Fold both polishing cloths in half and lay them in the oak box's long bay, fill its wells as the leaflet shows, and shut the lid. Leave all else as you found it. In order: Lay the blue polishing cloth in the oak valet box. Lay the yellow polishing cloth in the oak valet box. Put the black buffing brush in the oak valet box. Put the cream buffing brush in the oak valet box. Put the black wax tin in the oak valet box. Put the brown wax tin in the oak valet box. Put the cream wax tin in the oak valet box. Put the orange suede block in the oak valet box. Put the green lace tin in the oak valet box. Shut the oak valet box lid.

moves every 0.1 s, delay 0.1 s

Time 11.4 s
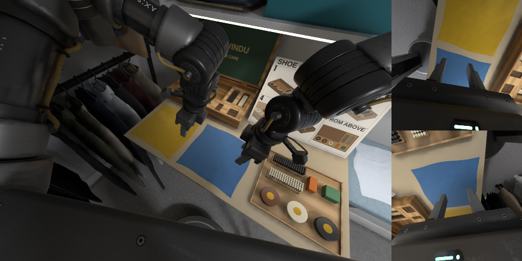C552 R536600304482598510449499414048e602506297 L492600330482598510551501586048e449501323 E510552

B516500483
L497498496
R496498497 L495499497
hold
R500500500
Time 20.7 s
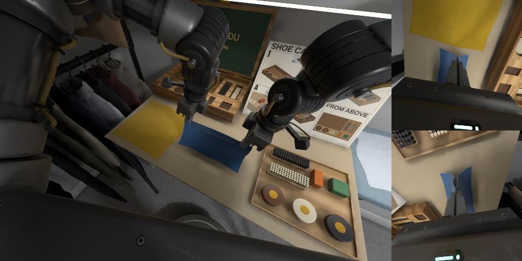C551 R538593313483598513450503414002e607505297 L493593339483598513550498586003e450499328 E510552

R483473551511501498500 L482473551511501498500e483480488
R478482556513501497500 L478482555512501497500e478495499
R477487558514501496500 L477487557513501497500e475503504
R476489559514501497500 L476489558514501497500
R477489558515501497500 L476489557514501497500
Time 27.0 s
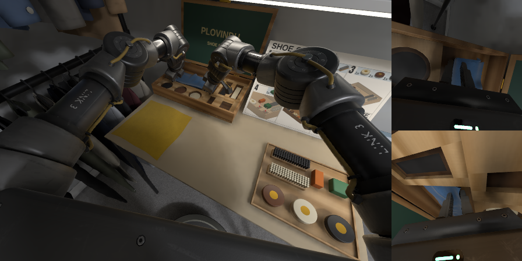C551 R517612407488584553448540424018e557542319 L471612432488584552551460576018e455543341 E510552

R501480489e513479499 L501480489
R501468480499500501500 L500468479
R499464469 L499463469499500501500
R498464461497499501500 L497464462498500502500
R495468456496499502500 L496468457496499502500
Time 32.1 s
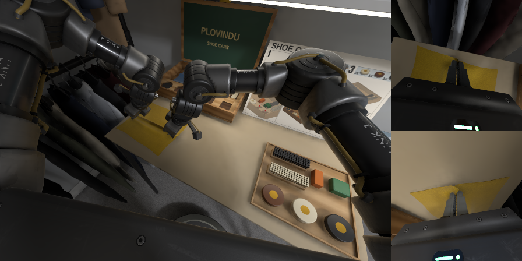C551 R475617340464591520450500413005e559542320 L430616365452583529550500586004e424516336 E510552

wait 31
R503485504 L501486505
R505467508500500499500 L504469509e501476490
R507451512501500499495 L507452512e501466485
R509446514 L509446513501500499500e506460481
R514446520503501498500 L514446519503501497500e508460479
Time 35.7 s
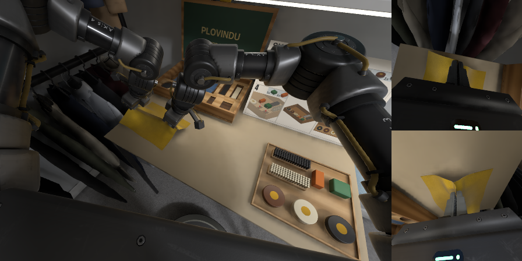C552 R477603343465591521450501413003e561535318 L432603368452583528550500586002e424508332 E510552

R518451527506502496500 L518452527505502495500e506468481
R524461535510502493500 L524461535508503491500e499482488
R529469542513503492500 L528469542510504488500e493494495
R532476547515504490500 L531476546513505486500
R534481548516504490500 L533482547514505486500
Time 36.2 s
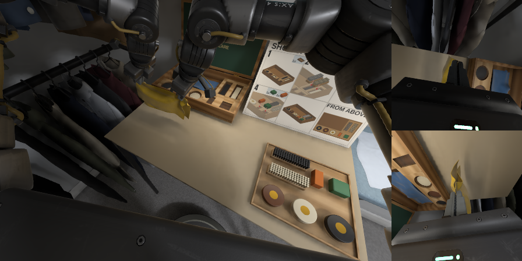C551 R488583359474590535448517416002e563518314 L443583385465585540553483583002e425495325 E510552

R534486549517504490500e500487495 L534486549515506486500e491517509
R534489552518504490500e500492496 L534489551515506486500e489525514
R532493554517504490500e497498499 L532494553515505487500e491532517
R530498555516503490500e495505502 L530498555515505488500e498531517
R529503555516503491500e494511504 L528503556515505489500e505530516
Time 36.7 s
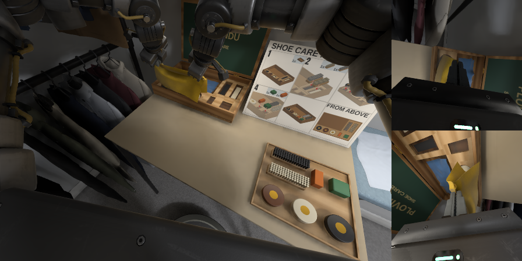C551 R504577384492580560449548429002e562513312 L460577409488578561552452571002e422504330 E510552

R528506555516503492500e493517506 L528506556514504490500e510529515
R527509555515503493500e492522507 L528509555514504491500e515531515
R527510555514503493500e490525508 L527511555514504491500e520534515
R527514554513503494500e488530508 L527514554513503493500
R526516552511503495500e487534507 L527515552511503494500
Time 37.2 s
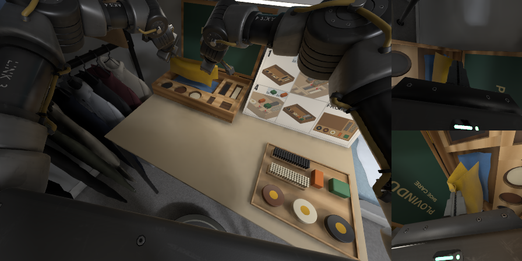C551 R518580411505564577453569445002e558521315 L473580436504564577547431555002e428518338 E510552

R524515545509502496500e486534507 L525515545509502496500e537545511
R520513537507501497500e486533504 L521514537507501497500
R512509521 L512511521505500498500
L505504508
R499500500501500500500
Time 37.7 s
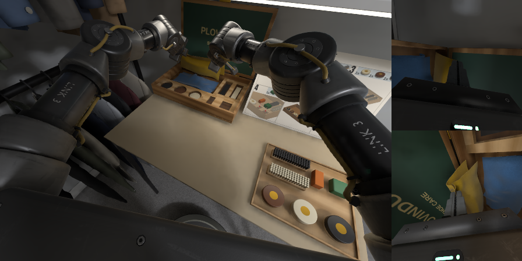C552 R528586428510555583456577454002e551536317 L483586454509554584544422545002e446537341 E510552

hold
hold
hold
hold
R500501500 L500501500
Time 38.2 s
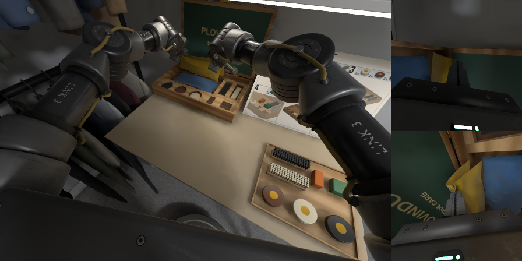C552 R528586429510554583456577455002e551536318 L483586454509554584544422545002e446538342 E510552

hold
hold
hold
hold
hold
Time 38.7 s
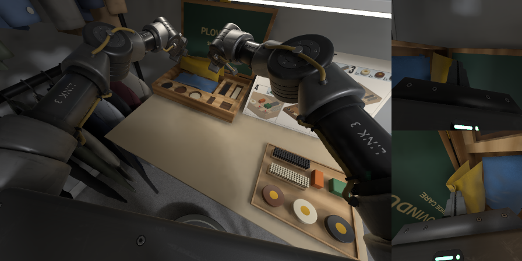C552 R528586429510554583456577455002e551537318 L483586454509554584544422545002e446538342 E510552

hold
hold
hold
hold
hold
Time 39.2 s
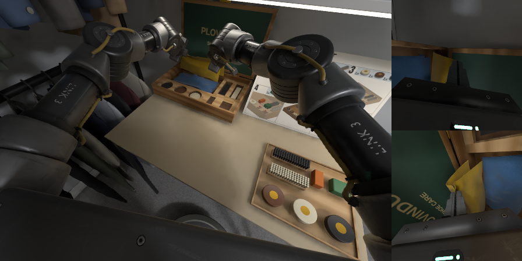C551 R528586429510554583456577455002e551537318 L483586454509554584544422545002e446538342 E510552

hold
R497511494498500501500 L497511494497500501500
R493522488494499503500 L494521488493499503500
R491527483491498504500 L491527483490498504500
R491523482489497505500 L491524483489498505500
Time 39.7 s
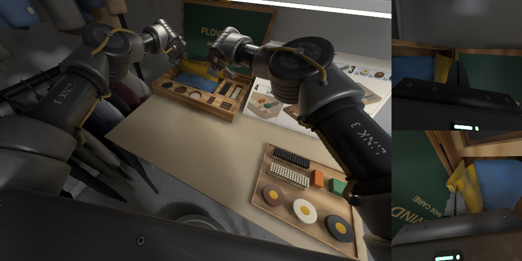C551 R526592426508559581454574451002e552538318 L481592451507559581546426550002e445539342 E510552

R491522481489498506500 L490522482489498506500
R490521481489498506500 L490520481489498506500
R490520483489498505500 L490518482490498505500
R491517484490498505500 L491517484490498505500
R491514485491498505500 L492515485490498505500
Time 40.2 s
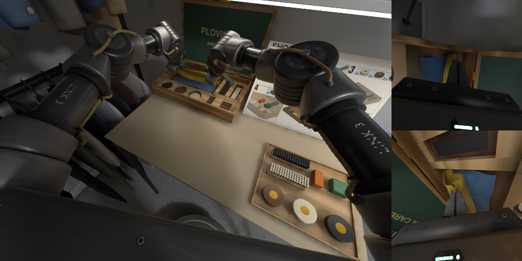C551 R521602417499572569450559437002e555539319 L476602443499572569550440563002e446539342 E510552

R493513485491498504500 L493513485491498505500
R493512486491498504500 L493511485492498504500
R492512486491498504500 L492511486492498504500
R492511486492498504500 L491511486492498504500
R492510487492498504500 L493511487492498504500
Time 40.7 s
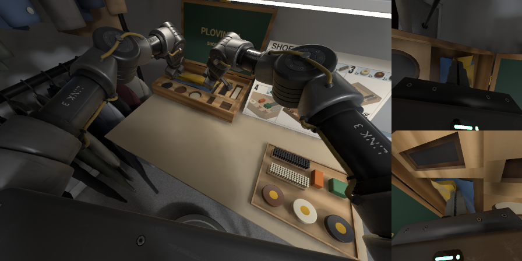C551 R517609410491581557449546427002e555541319 L472608436492581558551454572002e450540342 E510552

R496506491 L496507491
L499502496497499502500
R500500499
hold
L499500500
